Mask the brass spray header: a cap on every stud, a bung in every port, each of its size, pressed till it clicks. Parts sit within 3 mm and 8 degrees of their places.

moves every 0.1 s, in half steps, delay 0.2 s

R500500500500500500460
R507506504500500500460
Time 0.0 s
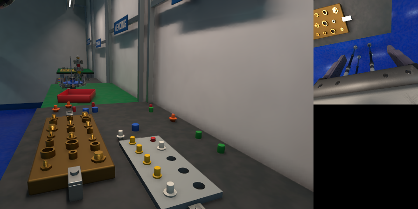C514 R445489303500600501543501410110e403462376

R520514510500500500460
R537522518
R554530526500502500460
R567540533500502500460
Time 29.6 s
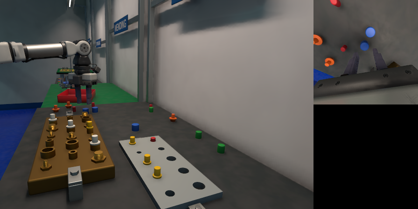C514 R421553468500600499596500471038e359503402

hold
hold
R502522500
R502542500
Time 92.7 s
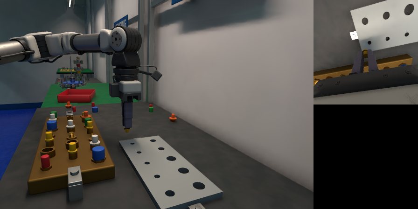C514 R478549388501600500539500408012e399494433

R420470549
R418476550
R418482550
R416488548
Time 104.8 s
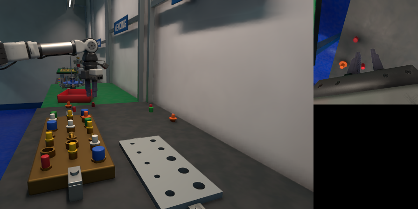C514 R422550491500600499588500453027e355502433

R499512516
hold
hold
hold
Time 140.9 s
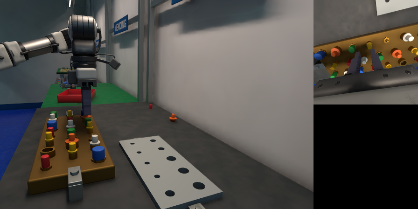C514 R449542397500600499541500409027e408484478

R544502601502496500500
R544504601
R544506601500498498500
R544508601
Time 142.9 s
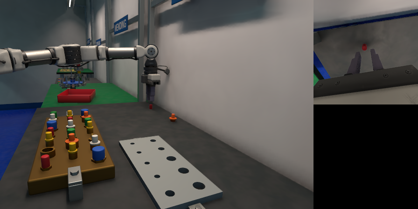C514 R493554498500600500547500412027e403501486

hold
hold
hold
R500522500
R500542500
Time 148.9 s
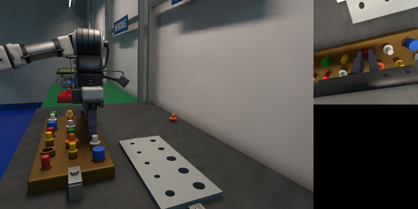C514 R456553378500600500539500408022e423489462

hold
hold
R500480500
R503462505
R519458525500500498500
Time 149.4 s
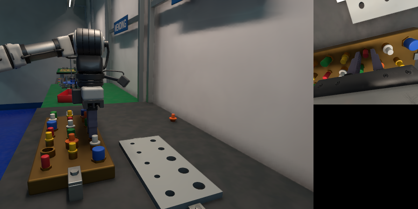C514 R456552378499600500539500408027e423489462

R539466547501500496500
R554476563
R561486570500500498500
R562492572501500496500
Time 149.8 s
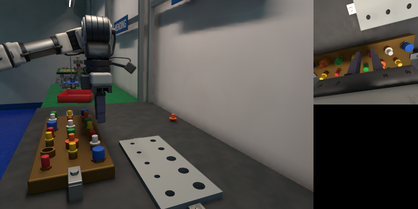C514 R462544385501600500539500408027e420486465

R562496574503500497500
R564500575
R564504575503500497500
R562506574
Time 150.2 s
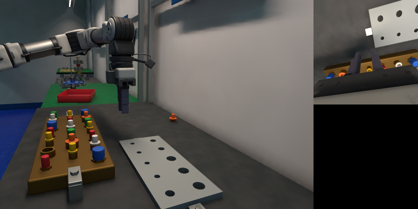C514 R476542401503600501539500408027e417487470

R562506574501500496500
R562508572501500496500
R562510572501500496500
R562512572503500497500
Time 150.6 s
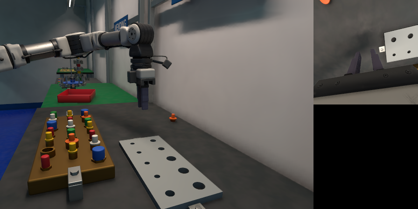C514 R490543418504600502539500408027e416490472

R562514572503498497500
R564518573501498496500
R562520572501500496500
R556520565503500495500
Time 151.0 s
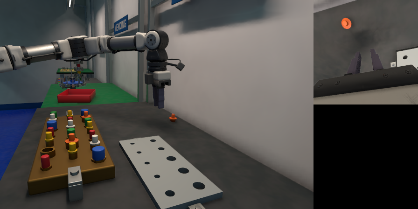C514 R503546434506600503540500408027e417493471

R547520557
R536518540
R525516528
R512508513
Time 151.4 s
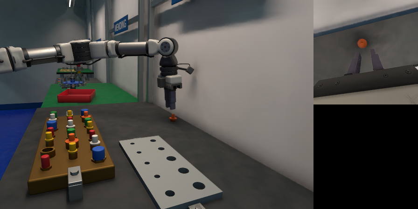C514 R514550448508600504540500408027e421497468

hold
R500500500
hold
R500504500
R500522500
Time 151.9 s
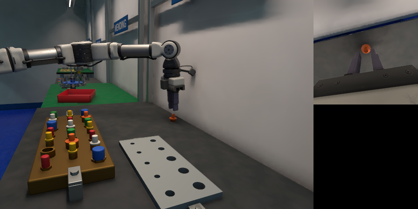C514 R517552450509600504540500408027e423498466

R500542500
R500538500
R500522500500500500473
R500508500
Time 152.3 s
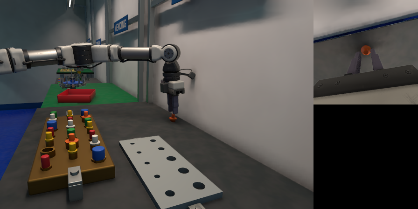C514 R517556450509600504540500408027e423501466

hold
hold
hold
hold
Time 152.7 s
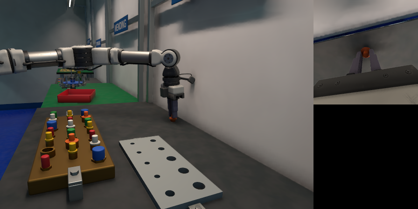C514 R517560450509600504540500408013e423502467

hold
hold
R500480500
R497462495
R482454478
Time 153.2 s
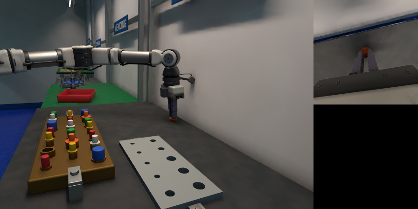C514 R517559450509600504540500408012e423502467

R464456458
R451458441
R445462433
R441468430
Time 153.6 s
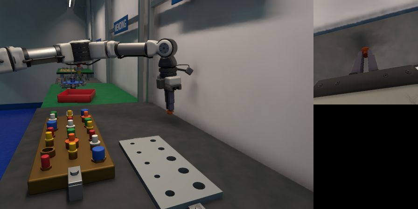C514 R512549444509599504540500408012e421497468

R440472428
R440474426
R440478426
R438482426
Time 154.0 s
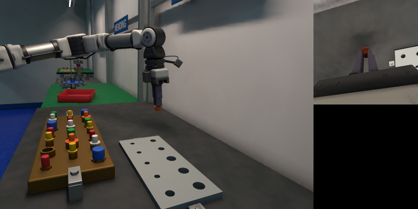C514 R499543428510599504540500408012e416491472

R438484426
R438486426
R438488424
R438490426
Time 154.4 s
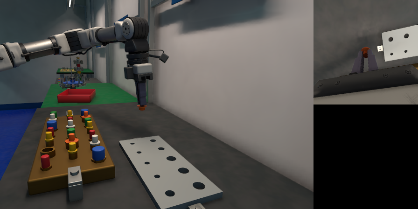C514 R485539412509599504540500408012e414486472

R438492426
R440492426
R440494426
R438498424
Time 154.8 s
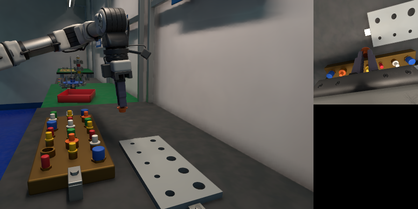C514 R473537398509599504540500408012e416483469

R438500424
R438504426e528504463
R438508426e535520460
R438514428e534516454
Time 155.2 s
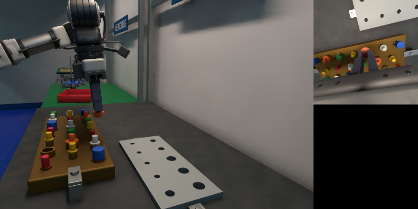C514 R458536379510599504540500408012e420479462

R440516428
R447522434
R455526443
R467526460500502502500
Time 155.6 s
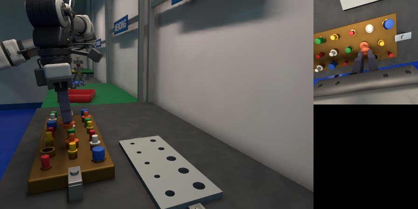C514 R445539363510599504540500408012e427481452

R481522475
R490512490
R497504497
hold
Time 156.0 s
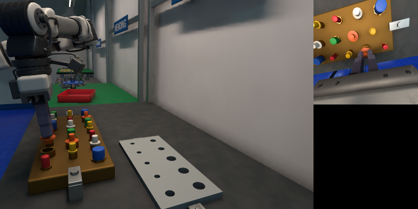C514 R439544355509600504539500408012e431482444

hold
R500510500
R500518500
R498522500
R500524500
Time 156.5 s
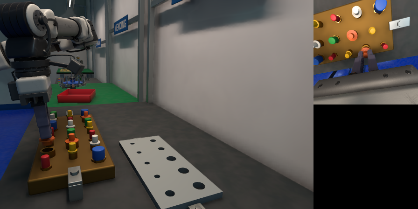C514 R439545355509600504539500408012e431483443

R500524500
R500526500
R500530500
R500534500
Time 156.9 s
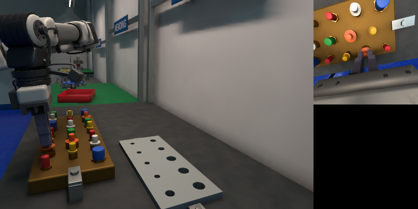C514 R439549355509599504539500408012e432484443

hold
hold
R500514500500500502514
R500502502
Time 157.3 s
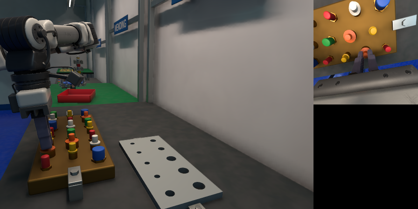C514 R439551355510599504539500408012e432485443

R500500502
hold
hold
hold
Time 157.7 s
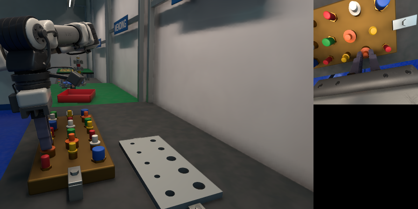C514 R439551355509599504539500408025e432485443

hold
hold
R500480500
R500458500500500500540
R500436500500500500540
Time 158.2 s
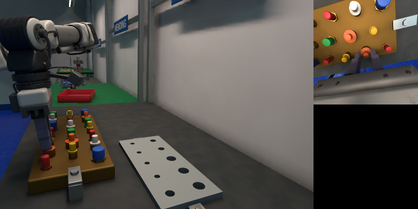C514 R438550355509600504539500408026e432485443

R500420500500500500540
R500412500500500500540
R500410500500500500540
R500426500500500500540
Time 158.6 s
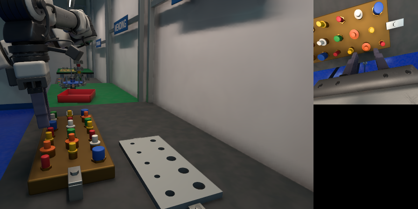C514 R439535355509599504539500408049e430479444

R500450500500500500540
R500476500500500500540
R500492500500500500528
hold
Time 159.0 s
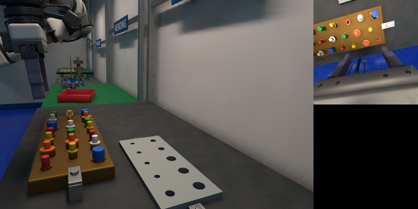C514 R439522355509600503539500408082e427473443

hold
hold
hold
hold
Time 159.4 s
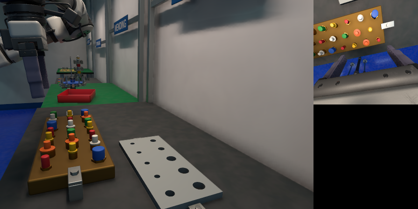C514 R439521355509600503539500408110e427472443

hold
hold
hold
hold
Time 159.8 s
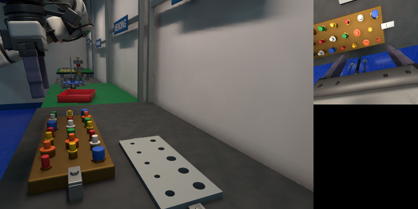C514 R439521355509600503539500408110e427472443

hold
hold
hold
hold
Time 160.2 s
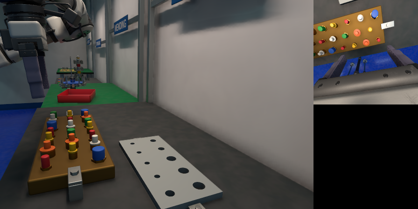C514 R439521355509600503539500408110e427472443

done
